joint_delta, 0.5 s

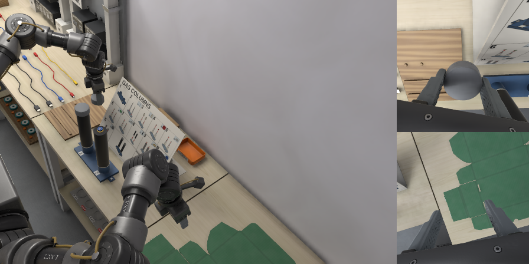R joints 150 48 -128 114 -76 25 -30, 486 -370 332, 26 0 -97, 0 -100 0, 70. L joints 118 37 -125 87 -75 23 -54, 572 366 173, 0 0 -100, -18 -98 0, 55. Torso joints 657. Camera 117 -787 1255, 48 51 -72, 80 -58 13

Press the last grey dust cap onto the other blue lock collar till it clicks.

R499499500500500500500500 L597394505555510601643490
